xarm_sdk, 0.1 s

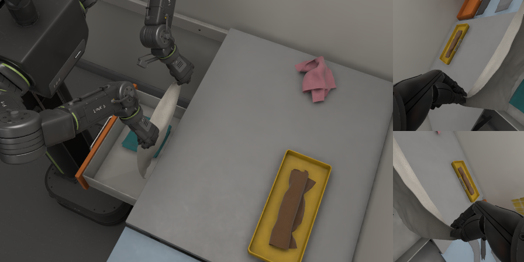R 436 -110 1078, -17 -29 -94, 97 14 -22, 0, tips 13 30 106, 20 41 105, 7 40 106, -9 36 47, -18 35 43. L 436 137 1077, -16 23 -96, -96 21 21, 0, tips 13 -36 106, 21 -42 106, 4 -41 107, -9 -36 47, -18 -35 43. Base. Camera 806 -534 2172, -20 42 -88, 91 41 -1
right.set_servo_cartesian([435.9, -109.7, 1078.4, -167.1, 14.8, 101.4])
right.set_gripper_position(0)
right.move_thumb(12.8, 30.4, 105.7)
right.move_index(20.2, 40.9, 105.2)
right.move_middle(6.8, 40.3, 106.5)
right.move_ring(-8.9, 35.8, 47.0)
right.move_little(-18.4, 35.1, 42.6)
left.set_servo_cartesian([435.5, 136.8, 1077.4, 167.6, 11.0, -104.6])
left.set_gripper_position(0)
left.move_thumb(13.1, -35.5, 105.7)
left.move_index(21.4, -42.0, 105.6)
left.move_middle(4.5, -41.4, 107.0)
left.move_ring(-8.8, -35.8, 46.9)
left.move_little(-18.2, -34.9, 42.8)
base.move(0.0, 0.0, 0.0)

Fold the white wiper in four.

right.set_servo_cartesian([474.4, -110.0, 1067.5, -169.6, 14.9, 100.8])
right.set_gripper_position(5)
right.move_thumb(13.8, 45.4, 100.9)
right.move_index(18.1, 36.3, 103.6)
right.move_middle(4.9, 32.9, 102.5)
right.move_ring(-9.1, 36.0, 46.8)
right.move_little(-17.8, 34.4, 43.1)
left.set_servo_cartesian([473.9, 137.3, 1066.6, 170.1, 11.5, -104.1])
left.move_thumb(14.0, -49.8, 101.3)
left.move_index(18.4, -34.8, 102.7)
left.move_middle(4.3, -33.3, 102.5)
left.move_ring(-9.0, -36.0, 46.6)
left.move_little(-17.9, -34.9, 42.8)
base.move(0.1, 0.0, 0.0)
